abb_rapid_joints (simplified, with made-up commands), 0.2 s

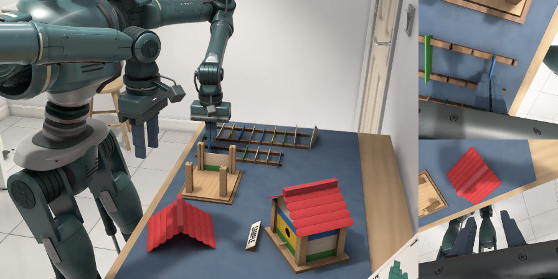R joints 126 54 -120 126 -73 79 -115, 356 -211 1079, 0 0 -100, 0 -100 0, 40. L joints 90 56 -120 129 -111 67 -1, 317 213 890, 1 0 -100, -98 -19 -1, 1. Torso joints 458. Base. Camera 813 -945 1513, -36 82 -44, 92 39 -1
T_ROB_R: MoveAbsJ [126.1,54.1,-119.9,126.2,-73.1,78.8,-115.1], v10, fine, tool0;
T_ROB_R: g_MoveTo 39.8;
T_ROB_L: MoveAbsJ [89.7,56.0,-120.2,129.3,-111.2,67.0,-1.0], v10, fine, tool0;
T_ROB_L: g_MoveTo 0.9;
Set_torso [457.9];
Set_base [0.0,0.0,0.0];

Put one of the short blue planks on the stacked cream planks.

T_ROB_R: MoveAbsJ [126.3,54.1,-119.7,126.1,-72.8,79.0,-115.2], v10, fine, tool0;
T_ROB_L: MoveAbsJ [93.6,57.2,-119.4,131.5,-107.3,69.3,5.2], v150, fine, tool0;
T_ROB_L: g_MoveTo 0.0;
Set_torso [456.1];
Set_base [-0.1,0.1,0.0];
